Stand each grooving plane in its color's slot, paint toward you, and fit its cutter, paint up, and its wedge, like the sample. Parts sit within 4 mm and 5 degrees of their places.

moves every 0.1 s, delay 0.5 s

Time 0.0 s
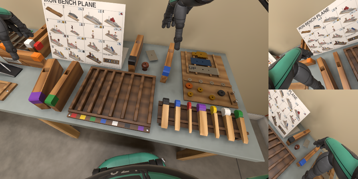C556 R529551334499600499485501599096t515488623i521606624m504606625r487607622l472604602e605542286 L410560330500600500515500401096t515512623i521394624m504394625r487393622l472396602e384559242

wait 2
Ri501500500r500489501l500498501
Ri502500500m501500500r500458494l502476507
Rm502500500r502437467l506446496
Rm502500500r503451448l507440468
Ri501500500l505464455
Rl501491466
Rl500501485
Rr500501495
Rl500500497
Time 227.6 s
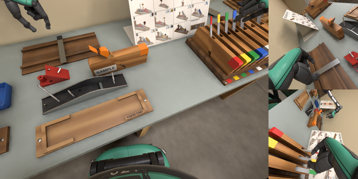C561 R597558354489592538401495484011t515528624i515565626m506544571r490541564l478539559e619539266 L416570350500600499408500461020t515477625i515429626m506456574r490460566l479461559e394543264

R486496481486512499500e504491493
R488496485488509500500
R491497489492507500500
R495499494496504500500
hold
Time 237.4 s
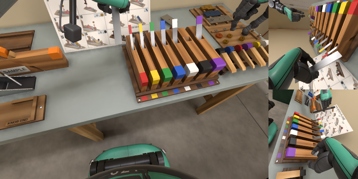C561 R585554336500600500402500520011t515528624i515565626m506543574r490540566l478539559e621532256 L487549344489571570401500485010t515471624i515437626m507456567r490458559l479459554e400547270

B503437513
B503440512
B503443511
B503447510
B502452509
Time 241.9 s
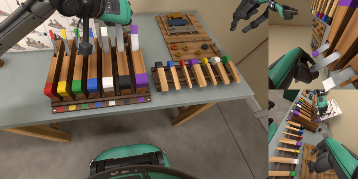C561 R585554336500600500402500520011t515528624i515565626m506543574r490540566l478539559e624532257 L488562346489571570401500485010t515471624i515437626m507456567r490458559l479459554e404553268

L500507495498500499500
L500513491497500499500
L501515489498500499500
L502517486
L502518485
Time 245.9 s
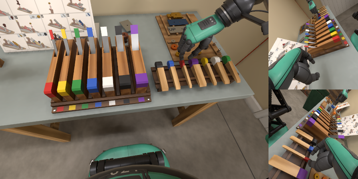C561 R550578326500600500401500485007t515531625i515563626m506543574r490540567l478539559e618545265 L392554307500600502411501454018t515476625i515430626m507457574r490460566l479461560e374531219

hold
hold
R500508501
R500517502
R500521501
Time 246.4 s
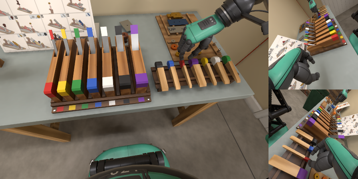C561 R550578326500600500401500485007t515531625i515563626m506543574r490540567l478539559e618545265 L389554306500600500412500453018t515476625i515430626m507457574r490460566l479461560e373531220

R501518501
R501511500
hold
hold
Rt500504500i500496500
Rt500506500i500494500
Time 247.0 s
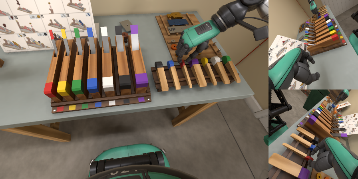C561 R550583326500600500401500485007t515531625i515563626m506543574r490540567l478539559e618547264 L389554306500600500412500453018t515476625i515430626m507457574r490460566l479461560e374531220

Rt500506500i501493500
Rt500506500i501493500
Rt500502499i500497499r500500499
Rt500507497i501493497m500500499
Rt501511496i502488495m500500497r500500497l501500497
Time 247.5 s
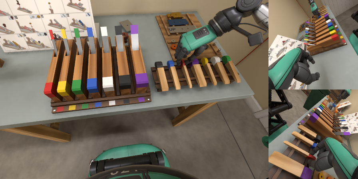C561 R550586326500600500401500485004t515533625i515561626m506543574r490540567l478539559e618547264 L389554306500600500412500453018t515476625i515430626m507457574r490460566l479461560e374532220

Rt502516495i502489495r500500497
Ri502491496m500500497r500500497
Ri502490495m500500497r500500497l501501498
Rt502513496m500500497r500500497l501501498
hold
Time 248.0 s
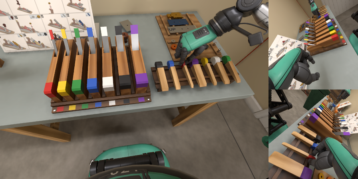C561 R550586326500600500401500485000t515535625i516554626m506543573r490540566l478539559e618547264 L389554306500600500412500453018t515476625i515430626m507457574r490460566l479461560e374532220

Ri502487495m500500497r500501497l500500498
hold
R500494500t502512496m500500497r500501497l500500498
R499484500
R493471501503500500500m500501498r500501498l500501499
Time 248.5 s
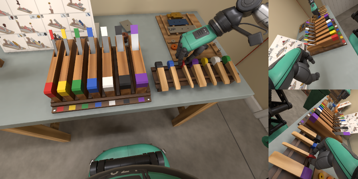C561 R550586326500600500401500485000t515538624i516556626m507543568r490540561l479540555e618547264 L389554306500600500412500453018t515476625i515430626m507457574r490460566l479461560e374532220

R484461503508500501500
R476453505512500502500
R470451506514500502500m500501498r500501499l500501499
R466453506515500502500
R461457505515500502500e485497523
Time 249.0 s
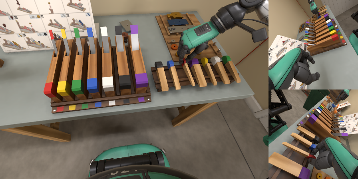C561 R550582326500600500401500486000t515538624i516556626m507544565r490541557l479540552e618547264 L389554306500600500412500453018t515476625i515430626m507457574r490460566l479461560e373531220

R454465504514500502500e481498526
R448475504513500502500 L500499500
R444485502512500502500
R442492502512500502500
R441496501511500502500
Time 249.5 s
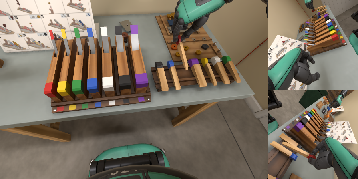C561 R536559330497597522401500485000t515538624i516556626m507545562r490542556l478542551e614546271 L389554306500600500412500453018t515476625i515430626m507457574r490460566l479461560e374532220

R440497501510500502500
R440498501510500502500
R440498501511500502500
R441498501511500502500
R441497501511500502500
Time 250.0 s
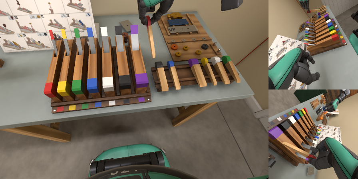C561 R508549332495590543401501486000t515538624i516556626m507545562r490542556l478542551e601546285 L389554306500600500412500453018t515476625i515430626m507457574r490460566l479461560e374532220

R441498501510499502500
R440498501510499502500
R441498501511500502500
R441498501511500502500
R441499501510500502500e454491501
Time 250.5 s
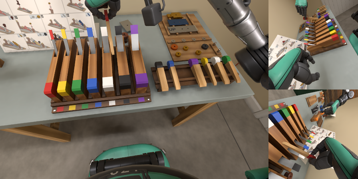C561 R478547333492582557401501486000t515538624i516556626m507545562r490542556l478542551e579547297 L389554306500600500412500453018t515476625i515430626m507457574r490460566l479461560e374532220

R442501502510500502500
R454507502509500502500
R474518501
R491520501
hold
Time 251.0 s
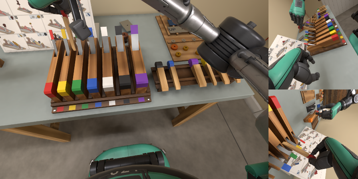C561 R448545334490570571401500486000t515538624i516556626m507545562r490542556l478542551e555544302 L389554306500600500412500453018t515476625i515430626m507457574r490460566l479461560e374532220

R501504501
R501501500
hold
R500500500
R497504501
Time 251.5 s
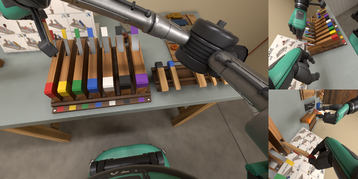C561 R432551334489563577401500486000t515538624i516556626m507545562r490542556l478542551e540544300 L389554306500600500412500453018t515476625i515430626m507457574r490460566l479461560e374532220

R495508501
R494508501t503512496r499501500
R496505502
R497504503
R497504503
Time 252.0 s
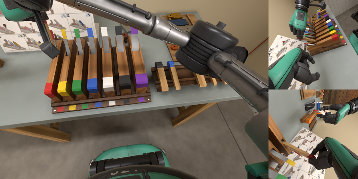C561 R432551334489563577401500486000t515538624i516556626m507545562r490542556l478542551e541544300 L389554306500600500412500453018t515476625i515430626m507457574r490460566l479461560e374532220

R497504503
R498504502
R499504501
R499504499
R500505497
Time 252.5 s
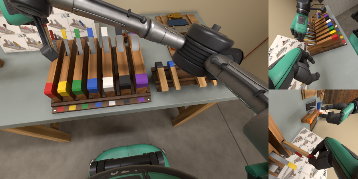C561 R429555336489563577401500486000t516538625i516556626m507545562r490543556l478542551e539545300 L389554306500600500412500453018t515476625i515430626m507457574r490460566l479461560e374532220

R502507495
R503508494
R503508494
R502505495
R501502498
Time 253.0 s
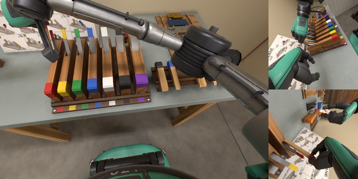C561 R428557336489563577401500486000t516537625i516556626m507545562r490543556l478542551e538546299 L389554306500600500412500453018t515476625i515430626m507457574r490460566l479461560e374532220

R500500500
hold
hold
R500494504501500500500
R499488508
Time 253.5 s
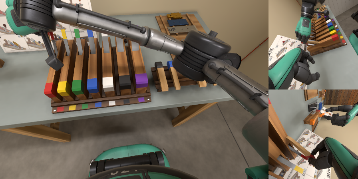C561 R429560333489563577401499486000t516537625i516556626m507545562r490543556l478542551e540549299 L389554306500600500412500453018t515476625i515430626m507457574r490460566l479461560e374532220

R500485508
R501485504501500501500
R504485498503501502500
R507486492505501502500
R508488489505502502500
R508490490504502501500
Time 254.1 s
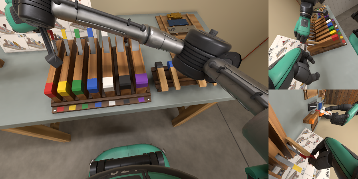C561 R429558335489563577401500486000t516537625i516556626m507545562r490543556l478542551e539547299 L389554306500600500412500453018t515476625i515430626m507457574r490460566l479461560e374532220

R505494493502501501500
R502497497
hold
hold
hold
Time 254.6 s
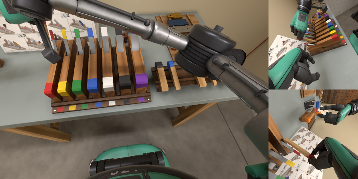C561 R431551334489558581401498488000t516537625i516556626m507545562r490543556l478542551e541546300 L389554306500600500412500453018t515476625i515430626m507457574r490460566l479461560e374532220

R502503503
R504507506
R504509507
R502507505
R499505503
R497504502
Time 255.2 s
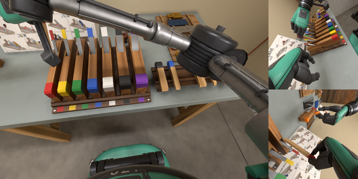C561 R433550332489557582401497488000t516537625i516556626m507545562r490543556l478542551e542546300 L389554306500600500412500453018t515476625i515430626m507457574r490460566l479461560e374532220

R497504502
R497504502
R497504502
R497503502
R497503502t501512495
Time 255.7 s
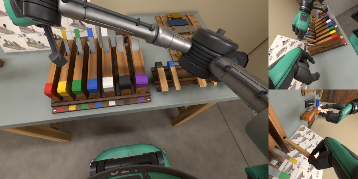C561 R433553335489557582401497488000t516537625i516556626m507545562r490543556l478542551e543548300 L389554306500600500412500453018t515476625i515430626m507457574r490460566l479461560e374532220

R497504502
R497504502
R498504502
R498503501
R499504500
